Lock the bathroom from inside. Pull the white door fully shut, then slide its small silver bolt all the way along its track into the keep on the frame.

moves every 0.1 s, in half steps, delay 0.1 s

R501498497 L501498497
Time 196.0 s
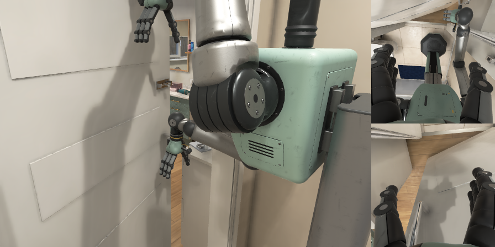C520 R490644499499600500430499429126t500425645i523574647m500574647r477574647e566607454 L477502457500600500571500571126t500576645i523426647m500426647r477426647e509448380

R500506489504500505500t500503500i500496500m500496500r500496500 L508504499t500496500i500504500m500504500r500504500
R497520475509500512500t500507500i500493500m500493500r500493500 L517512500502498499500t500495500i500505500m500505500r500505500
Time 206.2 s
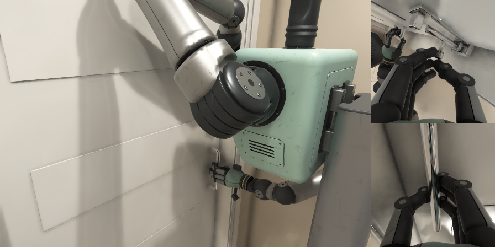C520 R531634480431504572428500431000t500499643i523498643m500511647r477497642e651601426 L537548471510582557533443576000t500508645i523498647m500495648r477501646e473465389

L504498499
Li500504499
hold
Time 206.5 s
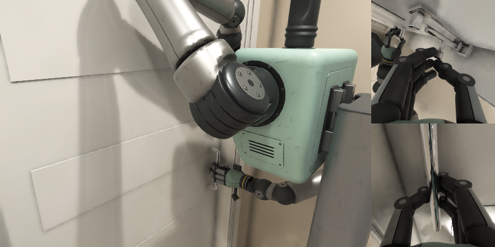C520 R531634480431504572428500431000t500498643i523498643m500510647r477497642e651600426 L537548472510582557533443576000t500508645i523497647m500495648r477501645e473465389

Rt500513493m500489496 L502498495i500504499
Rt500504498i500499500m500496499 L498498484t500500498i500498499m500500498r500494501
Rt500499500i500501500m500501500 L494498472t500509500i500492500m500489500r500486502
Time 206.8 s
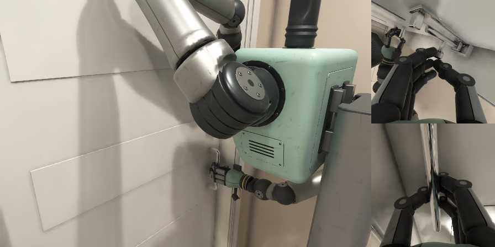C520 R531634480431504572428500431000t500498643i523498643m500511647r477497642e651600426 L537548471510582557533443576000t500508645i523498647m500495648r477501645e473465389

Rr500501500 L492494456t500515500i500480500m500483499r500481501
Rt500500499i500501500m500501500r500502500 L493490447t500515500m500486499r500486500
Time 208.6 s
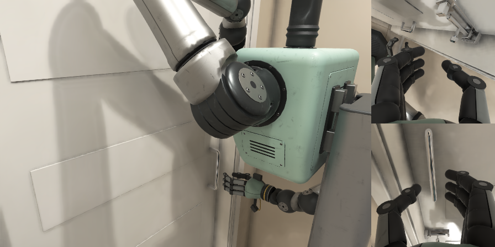C520 R547634463431505572428500431042t500469645i523529647m500529647r477529647e661591418 L537545457511581557533443575030t500525645i523477647m500477646r477477647e470462378

hold
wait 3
L503498497
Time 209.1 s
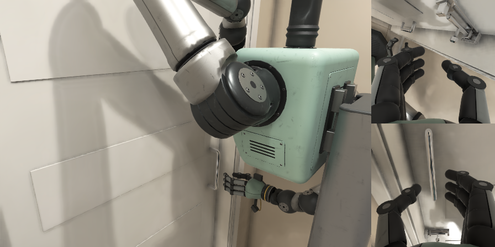C520 R547634462431505572428500431042t500469645i523529647m500529647r477529647e661590418 L537545457511581557533443575030t500525645i523477647m500477646r477477647e470462378

hold
hold
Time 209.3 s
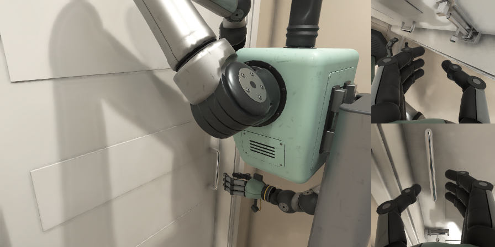C520 R547634462431505572428500431042t500469645i523529647m500529647r477529647e661590418 L537545457511581557533443575030t500525645i523477647m500477646r477477647e470462378

hold
hold
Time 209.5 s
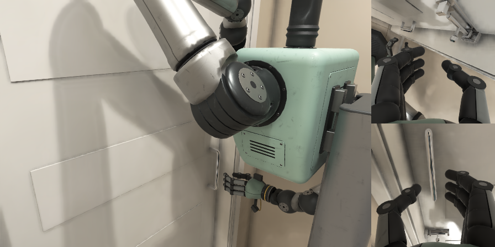C520 R547634462431505572428500431042t500469645i523529647m500529647r477529647e661591418 L537545457510581557533443575030t500525645i523477647m500477646r477477647e471462378

hold
hold
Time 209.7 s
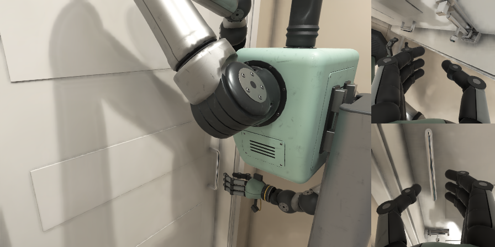C520 R547634462431505572428500431042t500469645i523529647m500529647r477529647e661591418 L537545457510581557533443575030t500525645i523477647m500477646r477477647e471462378

hold
hold
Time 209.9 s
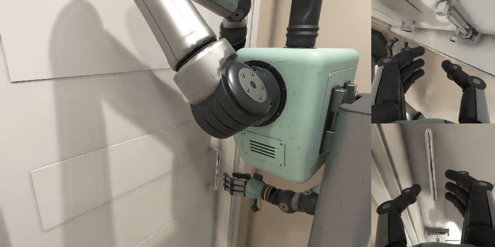C520 R547634462431505572428500431042t500469645i523529647m500529647r477529647e661591418 L537545457510581557533443575030t500525645i523477647m500477646r477477647e471462378

hold
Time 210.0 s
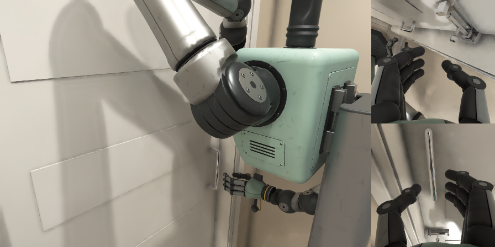C520 R547634462431505572428500431042t500469645i523529647m500529647r477529647e661591418 L537545457510581557533443575030t500525645i523477647m500477646r477477647e471462378

hold
hold
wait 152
done
